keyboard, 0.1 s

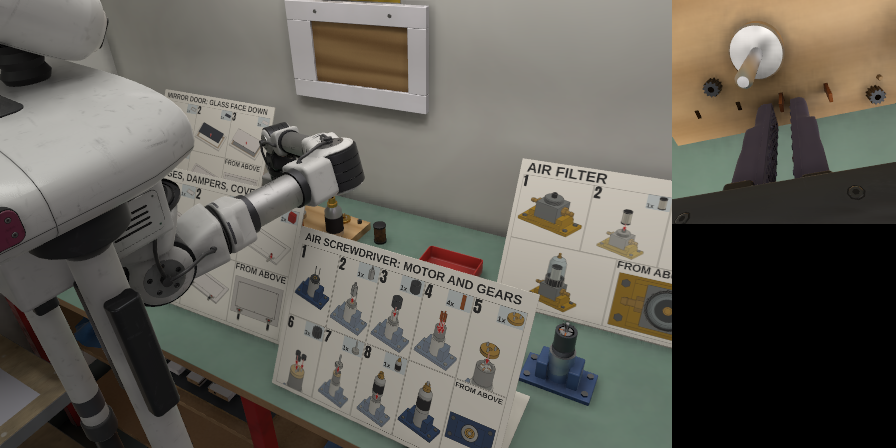R -185 774 1230, 0 100 0, 81 0 -59, 12. Base. Camera 1638, -5 55 84, 100 9 0

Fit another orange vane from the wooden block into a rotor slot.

> x10
